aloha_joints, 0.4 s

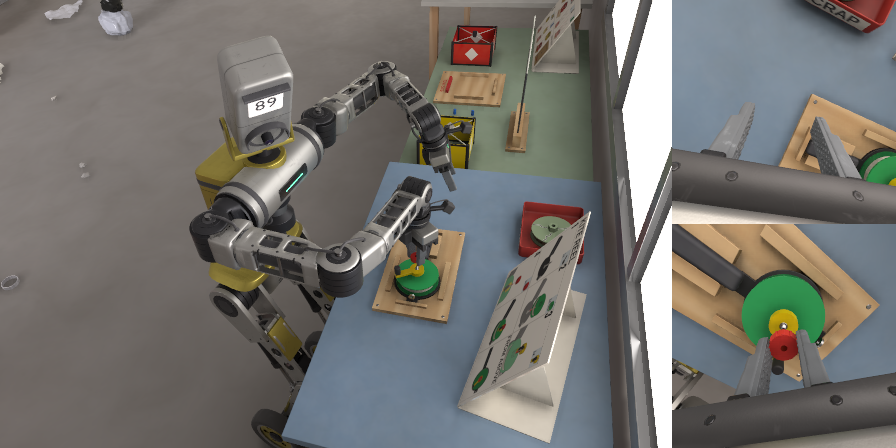R joints 90 0 -92 87 -90 88 -155, 382 84 111, 0 0 -100, 88 -48 0, 26. L joints 83 85 -77 131 -105 88 69, 374 351 159, 31 13 -94, 39 -92 0, 59. Torso joints 378. Base. Camera 767 -802 1118, -42 61 -67, 87 48 -11
[1.446, 1.478, -1.345, 2.284, -1.832, 1.530, 1.201, 0.54, 1.571, -0.001, -1.610, 1.515, -1.565, 1.535, -2.697, 0.24, 0.378, 0.000, 0.000, 0.000]

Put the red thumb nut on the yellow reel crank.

[1.442, 1.513, -1.337, 2.263, -1.830, 1.522, 1.165, 0.54, 1.554, -0.012, -1.628, 1.503, -1.585, 1.518, -2.704, 0.00, 0.378, 0.000, 0.000, 0.000]
